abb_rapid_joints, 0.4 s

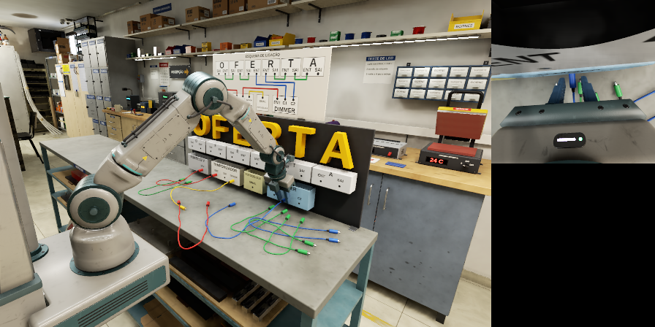R joints 29 42 18 94 -15 22 -4, 685 -159 914, 42 -1 -91, -3 -100 0, 30. Torso joints 519. Base. Camera -176 -680 1363, 73 62 -29, 65 -76 2
MoveAbsJ [29.2,41.9,18.5,93.6,-14.7,22.3,-3.7], vmax, fine, tool0;
g_MoveTo 30.5;
Set_torso [519.0];
Set_base [0.0,0.0,0.0];

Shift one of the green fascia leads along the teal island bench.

MoveAbsJ [28.0,36.8,17.0,95.7,-13.4,25.1,-0.4], vmax, fine, tool0;
g_MoveTo 25.5;
